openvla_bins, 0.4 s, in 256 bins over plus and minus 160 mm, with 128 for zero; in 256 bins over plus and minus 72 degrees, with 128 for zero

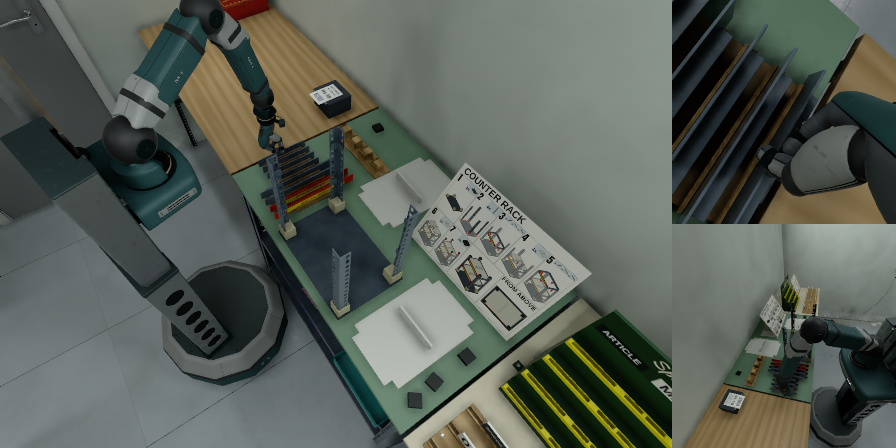R -201 -285 1434, 55 23 80, -73 60 33, 0, tips 34 54 117, 20 47 121, 5 40 64. Base. Camera 1908, 0 -54 -84

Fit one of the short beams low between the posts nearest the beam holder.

128 127 126 128 128 128 0 131 127 128 129 128 128 128 128 128 128 128 128
